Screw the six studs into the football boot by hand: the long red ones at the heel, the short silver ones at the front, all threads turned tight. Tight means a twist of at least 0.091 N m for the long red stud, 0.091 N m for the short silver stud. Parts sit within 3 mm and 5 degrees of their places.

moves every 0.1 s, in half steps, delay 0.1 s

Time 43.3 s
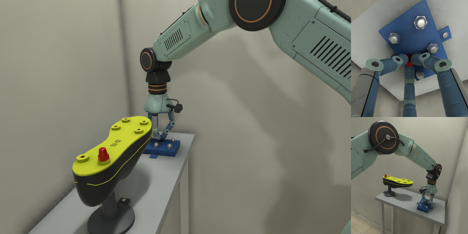C520 R484582425500600500404500472008t500489646i510506646m488507646e542487369

R499472498500496500500
R499456496500490500500
R496434490500474500500
R496418480500458500500
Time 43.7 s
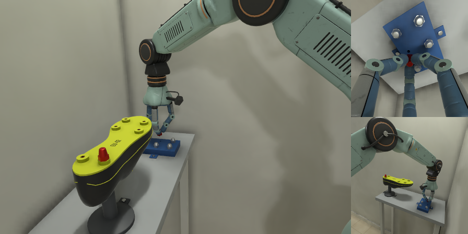C520 R484573424500600500407500463008t500489646i510506646m489507646e544484367

R490412464500444500500
R485416449499436498500
R479422436499432498500
R475430426500430500500
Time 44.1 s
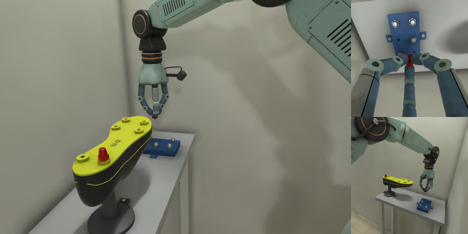C520 R481554414500600500434500425008t500489646i510506646m489507646e547476359

R475442416500430500500
R475450413499432498500
R472458410499430498500
R471464406500430500500
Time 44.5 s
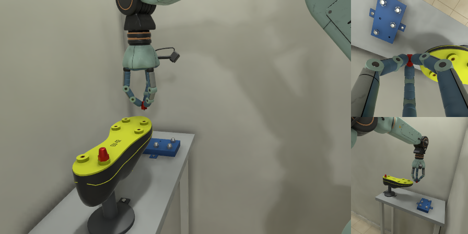C520 R475543395500600500481500402008t500489646i510506646m489507646e549471349

R471472403500432500500
R470476404499430498500
R470480404499430498500
R470484401499432498500
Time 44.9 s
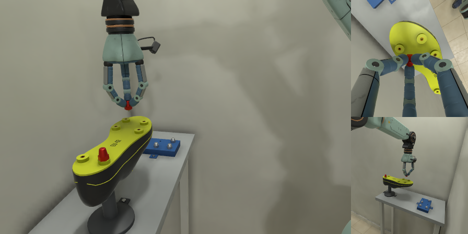C520 R469537374500600500534500406008t500489646i510506646m489507646e549468341

R470488401498432501500
R469492400498430501500
R470496401500432500500
R471500406499434498500
